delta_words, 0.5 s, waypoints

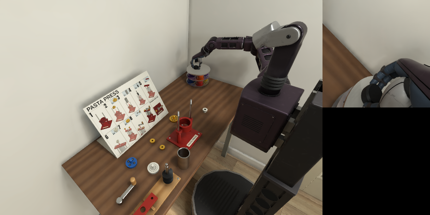R 205 578 1090, 0 100 -1, -83 0 56, 27, tips 13 20 104, 20 59 105, 5 60 105, -9 35 47, -18 35 43. Base. Camera 739, -5 65 76, 100 8 0

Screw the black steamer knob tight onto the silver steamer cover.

R right 29 down 2 away 55 tipaway 1 ccw 1 close 15t501515496i499492498m500491497r500500500l500500500 B500500500
